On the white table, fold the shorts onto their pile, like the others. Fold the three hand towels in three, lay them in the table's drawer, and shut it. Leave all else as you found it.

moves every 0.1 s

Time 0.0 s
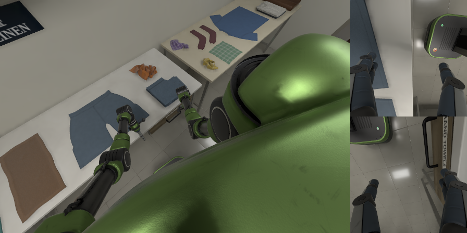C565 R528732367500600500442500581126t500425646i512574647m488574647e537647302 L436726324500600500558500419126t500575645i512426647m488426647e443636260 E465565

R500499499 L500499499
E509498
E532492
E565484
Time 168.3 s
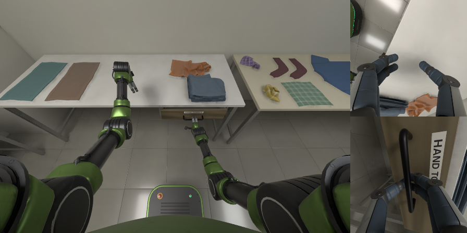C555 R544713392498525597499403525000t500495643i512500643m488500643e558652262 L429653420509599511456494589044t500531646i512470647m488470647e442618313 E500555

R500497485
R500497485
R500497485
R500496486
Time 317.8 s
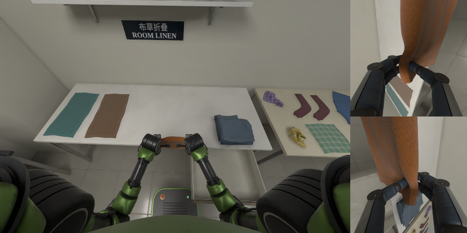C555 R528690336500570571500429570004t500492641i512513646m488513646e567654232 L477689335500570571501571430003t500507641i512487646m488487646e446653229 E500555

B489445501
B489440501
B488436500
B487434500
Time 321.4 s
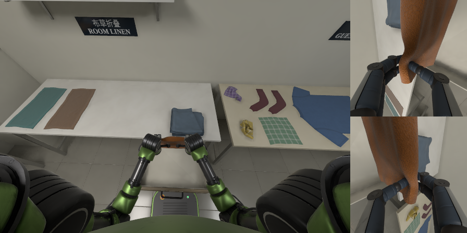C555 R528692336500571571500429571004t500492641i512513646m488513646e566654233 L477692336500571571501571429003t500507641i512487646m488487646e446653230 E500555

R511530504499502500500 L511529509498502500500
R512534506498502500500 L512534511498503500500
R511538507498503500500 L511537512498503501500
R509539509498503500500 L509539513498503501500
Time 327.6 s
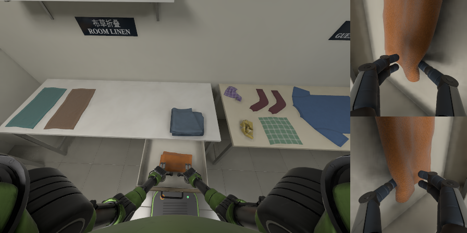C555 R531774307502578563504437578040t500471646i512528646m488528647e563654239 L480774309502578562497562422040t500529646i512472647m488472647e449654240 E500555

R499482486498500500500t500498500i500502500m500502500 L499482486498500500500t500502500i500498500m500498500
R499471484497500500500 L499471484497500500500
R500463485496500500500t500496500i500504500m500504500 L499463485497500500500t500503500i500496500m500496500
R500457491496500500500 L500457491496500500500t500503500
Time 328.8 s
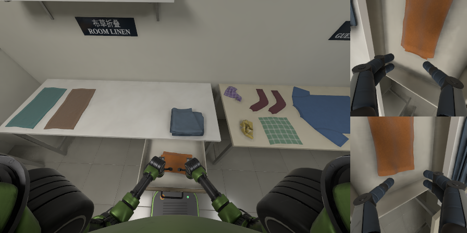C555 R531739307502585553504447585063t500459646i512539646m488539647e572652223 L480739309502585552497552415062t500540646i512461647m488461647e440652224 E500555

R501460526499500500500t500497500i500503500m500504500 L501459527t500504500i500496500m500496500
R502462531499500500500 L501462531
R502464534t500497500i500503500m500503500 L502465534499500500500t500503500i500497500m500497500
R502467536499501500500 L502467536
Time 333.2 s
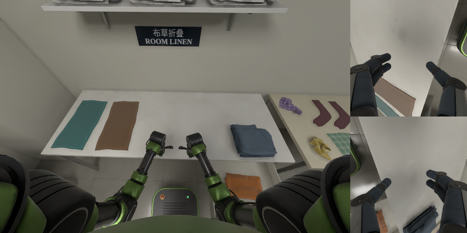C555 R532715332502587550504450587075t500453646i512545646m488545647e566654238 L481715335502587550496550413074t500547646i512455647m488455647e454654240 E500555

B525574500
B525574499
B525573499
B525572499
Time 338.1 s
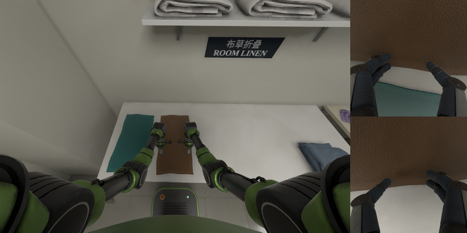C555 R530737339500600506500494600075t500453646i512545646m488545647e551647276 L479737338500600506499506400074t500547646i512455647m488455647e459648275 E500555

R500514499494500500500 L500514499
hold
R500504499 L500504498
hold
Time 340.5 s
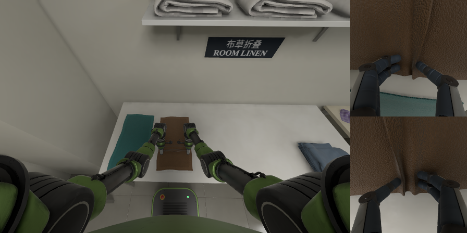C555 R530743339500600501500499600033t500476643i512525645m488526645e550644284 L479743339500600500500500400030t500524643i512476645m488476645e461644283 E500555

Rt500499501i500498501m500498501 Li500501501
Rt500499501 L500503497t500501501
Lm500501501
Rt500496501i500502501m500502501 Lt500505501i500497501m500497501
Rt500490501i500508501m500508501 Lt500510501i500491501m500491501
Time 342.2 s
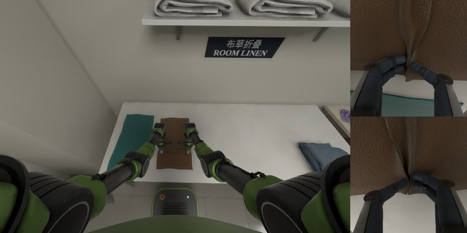C555 R530743339500600501500499600009t500489639i512515643m488515643e550644284 L479743338500600500499500400007t500510638i512487643m488485643e461644283 E500555

R500501498t500496504i500499502m500499502 L499501498t500504504i500500502m500502502
R501503498t500496504i500500502m500500502 L499503497t500505504i500498502m500500502
Rt500496504i500501502m500501502 L499503498t500505504i500498502
Rt500496503 Lm500499502
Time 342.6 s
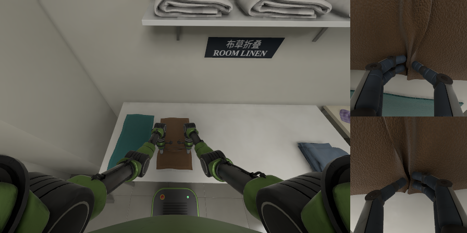C555 R530743340500600501500499600010t500487642i512515644m488514645e549643285 L479743339500600500499500400012t500515643i512486644m488485644e461643284 E500555

R500503498 Lt500503502i500497502
Rt500496502 Lt500503501m500498501
Rt500493503i500505502m500505502 Lt500506502i500494502m500495502
Rt500487503i500511502m500511502 Lt500511502i500489502m500490502
R501503498t500484503i500514502m500515502 L499503498t500514502i500485502m500486502
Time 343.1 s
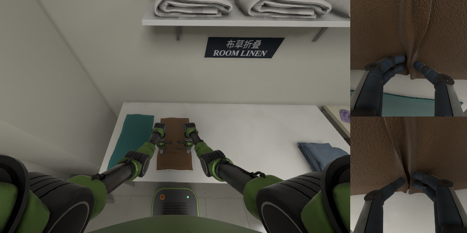C555 R530743340500600501500499600020t500482644i512519645m488518645e549643285 L479743339500600500499500400022t500521645i512482645m488482645e461643285 E500555

R501503498t500484502i500514502m500514502 L499503498t500512501i500486501m500486501
R501503498t500486501i500512501m500513501 Lt500510501i500487501m500487501
Rt500488501i500510501m500510501 Lt500508501i500489501m500489502
Rt500490501i500508501m500509501 L500502498i500491502m500491502
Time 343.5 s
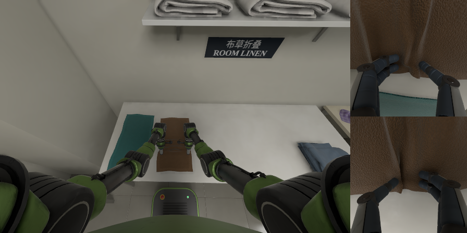C555 R530743340500600501500499600043t500469645i512530646m488529646e550643285 L479743339500600500499500400043t500531645i512471646m488471646e461644285 E500555

R500503498t500499501i500500501m500501501 Lt500500501i500498501m500498501
Rt500510498i500493499m500493499 L500503498t500490498i500507499m500506499
R500502499t500523493i500483496m500484496 Lt500478493i500517496m500516496
Rt500531487i500475492m500476492 Lt500469487i500525493m500525493
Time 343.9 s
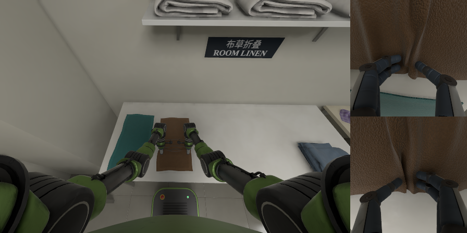C555 R530743339500600501500499600019t500484641i512520644m488519644e550643284 L479743339500600500500500400020t500517642i512480644m488479644e461644284 E500555

R501502498t500524490i500479494m500479494 Lt500477490
Rt500511497i500488497m500488497 Lt500489497i500511498m500512498
R501501498t500504501i500494500m500493499 L499501497t500497501i500504500m500506500
Rt500500503i500498501m500497501 L499502497t500501502i500501501m500502501
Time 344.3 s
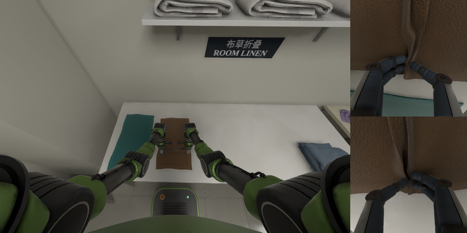C555 R530743339500600501500499600006t500491640i512513644m488514644e550644284 L479744339500600500500500400007t500511641i512487643m488486644e461644284 E500555

Rt500497503i500500501m500498501 Lt500502502i500500501m500501501
R500503499t500496503i500501501m500499501 Lt500503503i500499502m500500502
Rm500500501 Lt500503502i500498501m500499501
Rt500495503i500502502m500502501 Lt500504502i500497501m500498501
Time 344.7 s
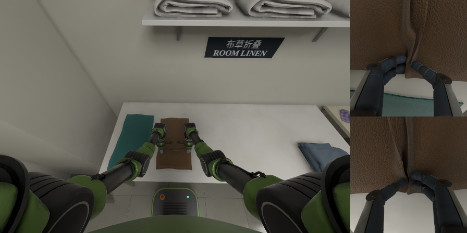C555 R530743340500600501500499600008t500489642i512513644m488513645e549643285 L479744339500600500499500400010t500514643i512487644m488486644e461643284 E500555

Rt500492503i500506502m500506502 Lt500507502i500494502m500495502
R501503498t500489503i500508502m500508502 Lt500508502i500492502m500493502
Rt500489503i500508502m500508502 Lt500508502m500492502
R501503498t500489503i500508502m500508502 Lt500507502i500492502m500492502
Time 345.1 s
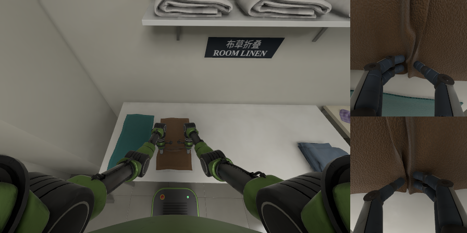C555 R530743340500600501500499600018t500482644i512518645m488517645e549643285 L479743339500600500499500400019t500519644i512483645m488483645e461644285 E500555

Rt500494503i500504502m500504502 L500503499t500504502i500495502m500495502
Rt500502500i500498500m500497500 Lt500496499i500502500m500502500
R501503498t500511497i500491498m500491498 Lt500487495i500509498m500509498
Rt500517493i500486495m500486495 Lt500479491i500515495m500515495
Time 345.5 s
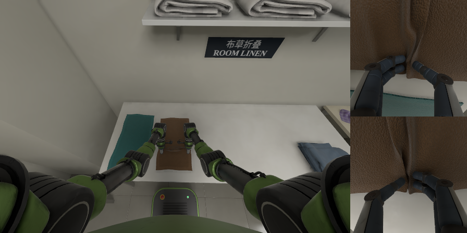C555 R531743339500600500500500600010t500487643i512514645m488514645e550643285 L479744339500600500500500400009t500513642i512487644m488486644e461643285 E500555

Rt500517493i500486495m500486495 L499502498t500480490i500516494m500516494
Rt500515493i500487496m500487495 Lt500482491i500515494m500516494
Rt500516492i500486495m500485494 L499501497t500482491i500515495m500516494
R500502498t500520490i500484494m500483493 L499502497t500481490i500515494m500516494
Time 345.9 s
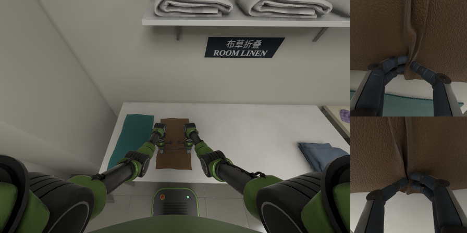C555 R530743339500600500500500600004t500490641i512511644m488511644e550643284 L479744339500600500499500400003t500510641i512490643m488489643e461643284 E500555

Rt500521489i500483493m500482493 Lt500480489i500516493m500517493
Rm500482492
R500503498m500482492 L499503498
Rt500519490i500484493m500483493
Rt500520489m500482492
Rt500521488i500483492 L499503497
Rm500481491
hold
hold
R500502498
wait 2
R500503498
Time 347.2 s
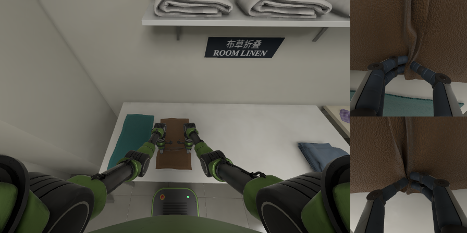C555 R530743339500600501500499600003t500490641i512510644m488511644e549643285 L479744339500600501500501400002t500510641i512491643m488490643e461643284 E500555

L499502497
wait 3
R500499498501500500500 L499499498502500500500
R500494498504500500500 L499493498504500500500
R500486498508501500500 L499485498508500500500
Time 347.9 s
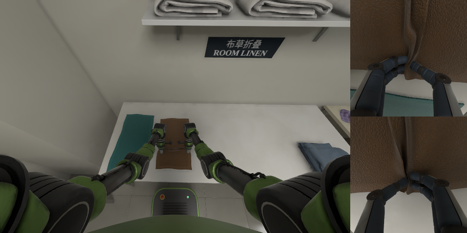C555 R530742339500600502500498600003t500491641i512510644m488510644e550644283 L479743338500600503500503400002t500510641i512491643m488490644e461644282 E500555

R501479498511501500500i500483492 L499477499511500500500
R501470499514501500500 L500469501514500500500
R501465502517500500500t500521489i500482492 L500464504516500500500t500480489
R500462507518500500500 L500462509517500500500
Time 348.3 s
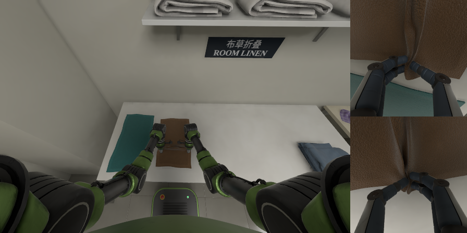C555 R531734340500598517501483598001t500492641i512510644m488510644e553650270 L479734340500598517500517402002t500509641i512490643m488490644e458650269 E500555

R500462512518500500500 L500462513518500500500i500517493m500517492
R500463518518500499500t500521488m500481491 L500463518518500500500t500480489
R501464522517500499500i500481491 L500464521517500500500
R500465524516500500500 L500465523517500500500
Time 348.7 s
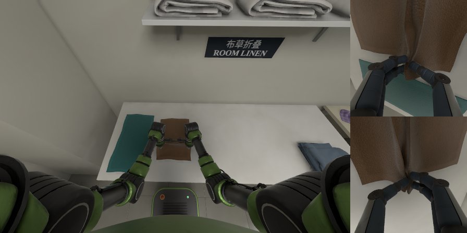C555 R531722346500594535501465594001t500492641i512511645m488510645e555652261 L479722346500594535500535406002t500509641i512490644m488490644e456652261 E500555

R501466525515500500500 L500466524515500500500i500518492
R501467526513500500500 L500467525513500500500
R501468527510500500500 L500468527510500500500
R501469529508500500500 L500469529508500500500t500480489
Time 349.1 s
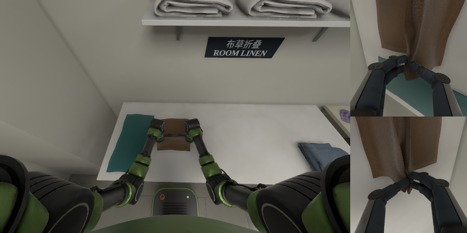C555 R531712355500588547501453588001t500493641i512511645m488510645e555652260 L479712355500588548500548412001t500508641i512489645m488490644e456652260 E500555

R500470530507500500500i500480490m500480490 L500471530507500500500m500518491
R500471532507500500500 L500472532507500500500i500519491
R500473532507500499500 L500473532507500501500
R501474533507500499500 L501473533507500500500
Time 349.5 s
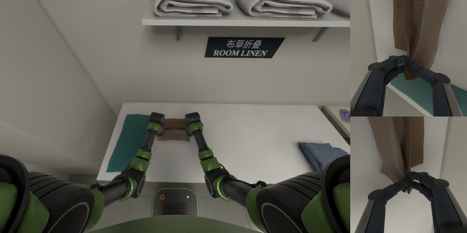C555 R531703365500584554501446584001t500493641i512511645m488510645e554651265 L479703365500584554500554416001t500508641i512489645m488490644e457651265 E500555

R501475534506500499500 L501475534506500500500
R501476535506500500500 L500476535505500500500
R501478536505500500500 L500478536505500500500
R501481534504500500500 L500481534504500500500
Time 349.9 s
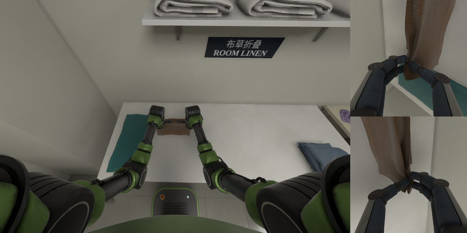C555 R531696376500581558501442581000t500493641i512511645m488510645e553649273 L479696376500581558500558419001t500508641i512489645m488490644e458648273 E500555

R501484531504500500500 L500484531504500500500
R500487525 L500487525
R500490518 L500490518
R500493511 L500493511502500500500
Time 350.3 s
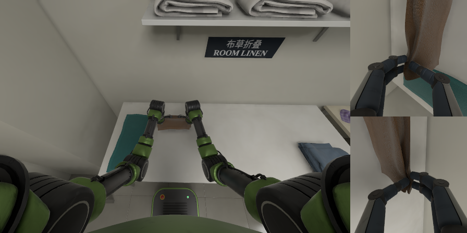C555 R531692384500580561501439580000t500493641i512511645m488510645e551646280 L479692384500580560500560420001t500508641i512489645m488490644e460646279 E500555

R500496505501500500500
hold
hold
hold
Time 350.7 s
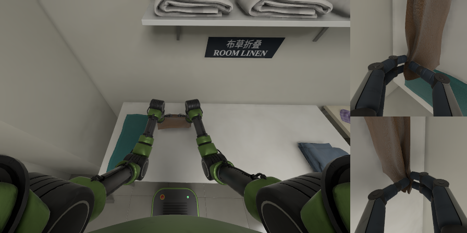C555 R531692385500579561501439579000t500493641i512511645m488510645e551645281 L479692385500579561500561421001t500508640i512489645m488490644e460645281 E500555

hold
hold
hold
hold
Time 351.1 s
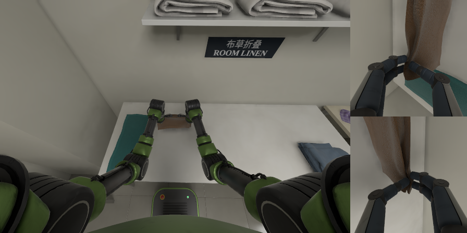C555 R531692385500579561501439579000t500493641i512511645m488510645e551645281 L480692385500579561500561421001t500508640i512489645m488490644e460645281 E500555

hold
hold
hold
hold
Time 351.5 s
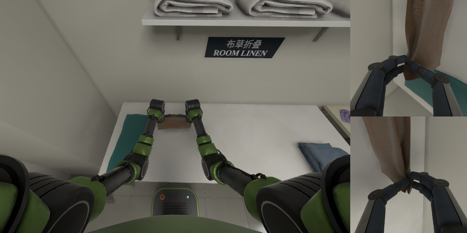C555 R531692385500579561501439579000t500493641i512511645m488510645e551645281 L480692385500579561500561421001t500508640i512489645m488490644e460645281 E500555

hold
hold
hold
hold
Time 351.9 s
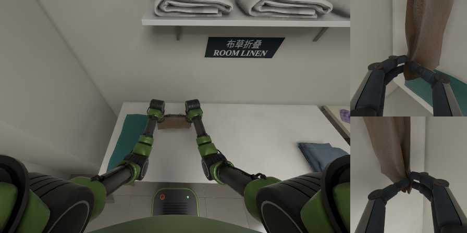C555 R531692385500579561501439579000t500493641i512511645m488510645e551645281 L480692385500579561500561421001t500508640i512489645m488490644e460645281 E500555

hold
hold
hold
hold
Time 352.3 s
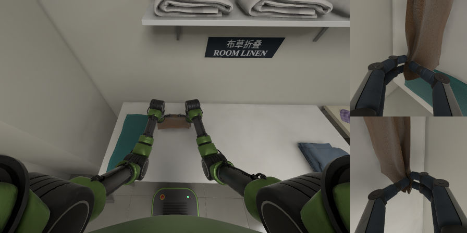C555 R531692385500579561501439579000t500493641i512511645m488510645e551645281 L480692385500579561500561421001t500508640i512489645m488490644e460645281 E500555

R500500495 L500501495
R500502491501500500500 L500503491
R500506483 L500506484
R500508477 L500508478501500501500
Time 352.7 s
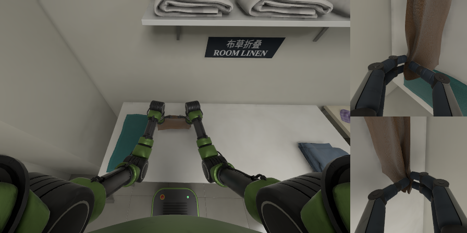C555 R531693382500579561501439579000t500493641i512511645m488510645e552646279 L480693382500579561500561421001t500508640i512489645m488490644e459646279 E500555

R500511471502500500500 L499511472
R500513467 L499514467
R500516465502500500500 L499516465502500500500
R500517465502500500500 L499517465
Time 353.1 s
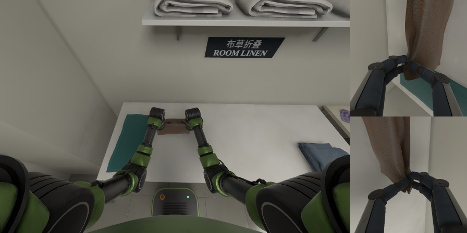C555 R531697373500578563501437578000t500493641i512511645m488510645e553650270 L479697373500578562499562422001t500508640i512489645m488490644e458650270 E500555

R500518465502500500500 L499518465502500500500
R500519465502500500500 L500519466502500500500
R499520466502500500500 L500520466502500500500
R500521466502500500500 L500520466503500500500
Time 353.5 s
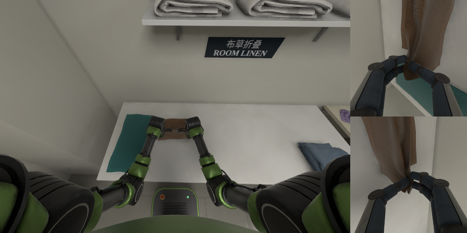C555 R531704363500577564501436577000t500493641i512511645m488510645e556653259 L479704363500577564499564423001t500508640i512489645m488490644e456652259 E500555

R500521467503500500500 L499521466
R500521466 L499521466503500500500
R500521467503500500500 L499521467
R500521467 L499521467502500500500
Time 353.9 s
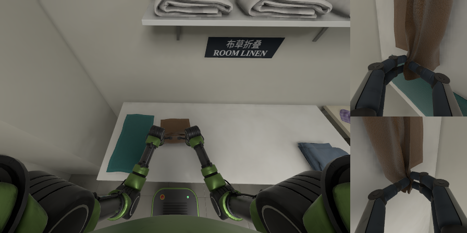C555 R531710353501575566501434575000t500493641i512511645m488510645e559654249 L479710353500575566499566425001t500508640i512489645m488490644e453654248 E500555

R500522467502500500500 L499521467502500500500
R500521467502499500500 L500521466502500500500
R500521466502499500500 L500521466502500500500
R500520466502500500500 L500520466502500500500
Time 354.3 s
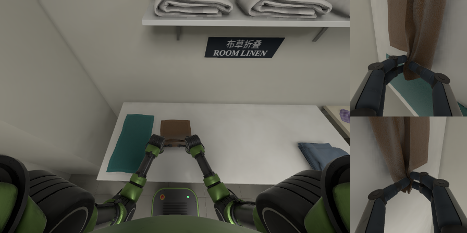C555 R531717343500573568500432573000t500493641i512511645m488510645e562654239 L479717343500574567500567426001t500507640i512489645m488490644e450654239 E500555

R500520466502500500500 L499520466502500500500
R500520466502500500500 L499520466
R500521466 L499520466502500500500
R500521466501500500500 L500521466
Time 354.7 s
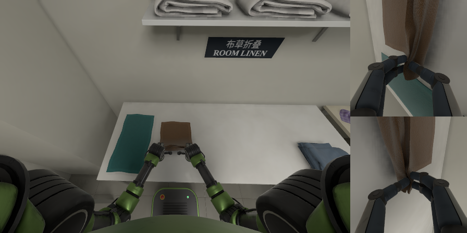C555 R530724333500572569500431572000t500493641i512511645m488510645e566654231 L479723333500572569500569428001t500507640i512489645m488490644e446654231 E500555

R500521465501500500500 L499520465
R500520465 L499520465501500500500
R500519465502500500500 L499519465
R500518465 L499518464501500500500
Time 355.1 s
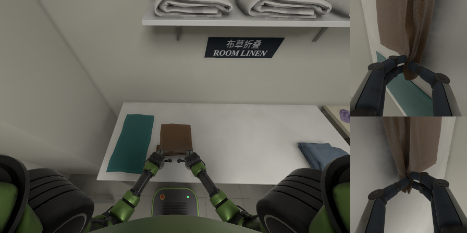C555 R530730323501571570500430571000t500493641i512511645m488510645e570652225 L479730323499572570500570428001t500507640i512489645m488490644e441652224 E500555

R500516464 L499516464
R500515464 L500515464502501500500
R501514463 L500514463
R500513463 L499513463
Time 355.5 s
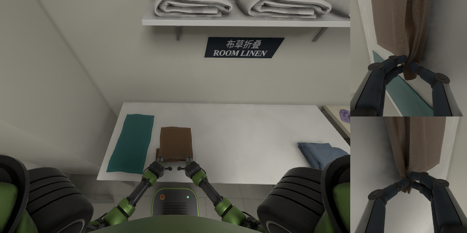C555 R530735312501571571500429571000t500493641i512511645m488510645e576651221 L479735312500571571499571429001t500507640i512489645m488490644e435650219 E500555

R500511465 L499511465
R500509468 L499509468m500519491
R500507475 L499506474
R501505480 L500504481
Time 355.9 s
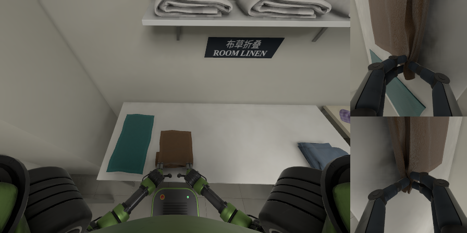C555 R530738302501571571500429571000t500493641i512511645m488510645e583649219 L479737302500570571499571430001t500507640i512489645m488490645e429648217 E500555

L500502488
hold
hold
R500500499
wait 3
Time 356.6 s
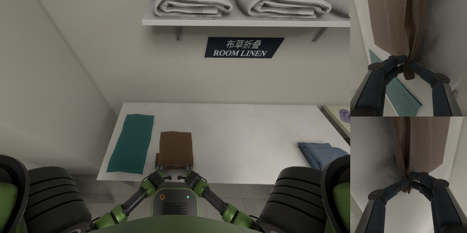C555 R530738300501571571500429571000t500493641i512511645m488510645e585648219 L479738300500571571499571429001t500507640i512489645m488490645e426648216 E500555

R500500499501500500500
L500500501
hold
hold
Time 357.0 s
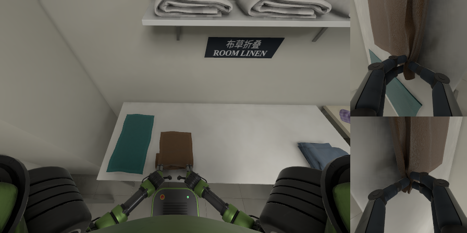C555 R530738300500570571501429570000t500493641i512511645m488510645e585648219 L479738300500571571499571429001t500507640i512489645m488490645e427648216 E500555

L500500500
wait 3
R500499500t500519489m500480490
Rt500518490i500481491m500481491 L500500499
Rt500517491i500482491m500482491 Lt500483491i500518491m500517492
R500499500499500500500t500512495i500486494m500487494 L500500499500500499500t500488495i500514494m500513495
R500499499t500499501i500498499m500498499 L500500499t500490496i500512495m500511495
Rt500490504i500505501m500506501 Lt500494499i500508497m500507497
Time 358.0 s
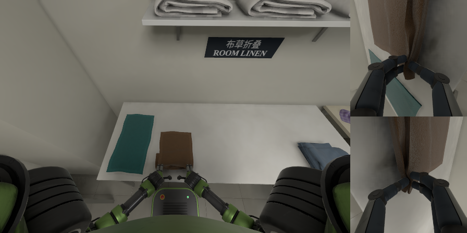C555 R530738300501571571501429571003t500491642i512511645m488511646e585648219 L479738300501571571500571429002t500508641i512488645m488490645e427648216 E500555

R500499499t500489504i500506501m500507501 L500500499t500503502i500501499m500500499
Rt500489503i500507501m500507501 Lt500510504i500495501m500494501
Rt500496502i500503501m500503501 Lt500511504i500495501m500494501
Rt500499500 Lt500509503i500495501m500495501
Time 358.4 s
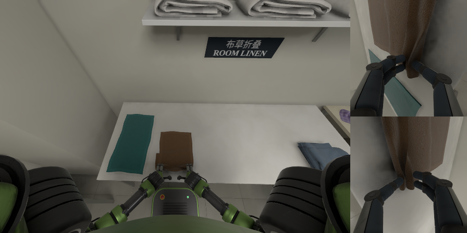C555 R530738300501571570501430571020t500481646i512518647m488518647e585648219 L479738300501571571500571429016t500517645i512484646m488484646e426647216 E500555

Rt500498500i500502500m500502500 Lt500506501i500495500m500495500
Lt500503500
Ri500502500 Li500498500m500498500
hold
R500499499t500497500i500504500m500504500 L500499499t500503500i500497500m500497500
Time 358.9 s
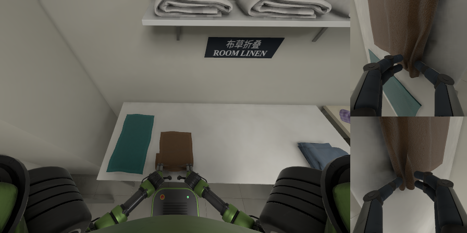C555 R530738300500571571501429571024t500479646i512520647m488520647e585648219 L479738300501571571500571429024t500521646i512480647m488480646e426647216 E500555

hold
hold
Ri500501500
Rt500497500i500503500m500503500 Lt500503500i500496500m500496500
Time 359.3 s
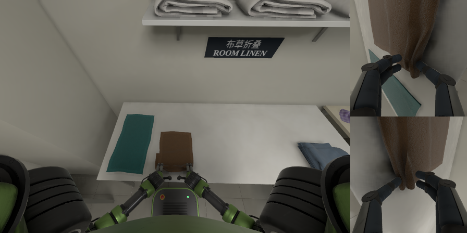C555 R530738300500571571500429571030t500476646i512523647m488523647e585648219 L479738300501571571500571429029t500524646i512477646m488478646e426647216 E500555

hold
R500499499 L500499499
Li500499500
Rt500497500i500503500m500503500 Lt500503500i500498500m500498500
R500497497 L500497497i500498500m500498500
